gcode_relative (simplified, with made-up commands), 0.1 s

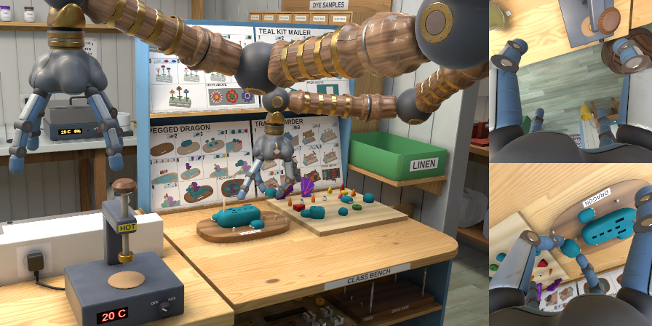R 686 -316 990, 0 0 -100, 98 -19 0, 41, tips 0 -30 178, 136 0 165, 0 30 178, -137 0 165. L 676 449 1257, 0 0 -100, 0 -100 0, 195, tips 0 110 179, 110 0 179, 0 -110 179, -110 0 179. Base. Camera -66 1056 1490, 51 -82 -26, -84 -54 4

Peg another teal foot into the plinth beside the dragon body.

T1 G91 G1 X5.4 Y15.8 Z0.1 A0.1 B0.1 C7.3 S25.9
